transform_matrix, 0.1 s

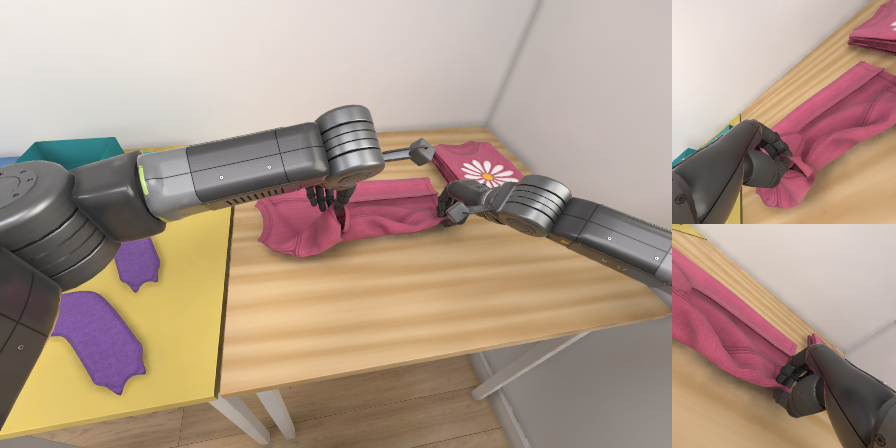R 557 -349 23, 20 0 -98, 98 0 20, 7, tips 16 38 124, 21 60 125, 4 60 125, -12 58 121, -28 60 109. L 545 -103 103, 0 0 -100, -100 1 0, 0, tips 15 -51 119, 22 -59 125, 4 -55 124, -12 -53 122, -28 -55 109. Base. Camera 164 -19 478, 67 -14 -73, -18 -98 3
right matrix: 0.003 0.979 0.204 0.557 1.000 -0.004 0.005 -0.349 0.006 0.204 -0.979 0.023; gripper: 0.007; thumb: 0.016 0.038 0.124; index: 0.021 0.060 0.125; middle: 0.004 0.060 0.125; ring: -0.012 0.058 0.121; little: -0.028 0.060 0.109
left matrix: -0.006 -1.000 0.003 0.545 -1.000 0.006 0.004 -0.103 -0.004 -0.003 -1.000 0.103; gripper: 0.000; thumb: 0.015 -0.051 0.119; index: 0.022 -0.059 0.125; middle: 0.004 -0.055 0.124; ring: -0.012 -0.053 0.122; little: -0.028 -0.055 0.109
base: 0.000 0.000 0.000

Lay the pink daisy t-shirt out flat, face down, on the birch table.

right matrix: 0.003 0.979 0.205 0.557 1.000 -0.005 0.005 -0.348 0.006 0.205 -0.979 0.024; gripper: 0.028; thumb: 0.015 0.025 0.124; index: 0.021 0.067 0.125; middle: 0.004 0.067 0.125; ring: -0.012 0.066 0.122; little: -0.028 0.067 0.109
left thumb: 0.019 -0.071 0.108; index: 0.020 -0.040 0.117; middle: 0.005 -0.049 0.121
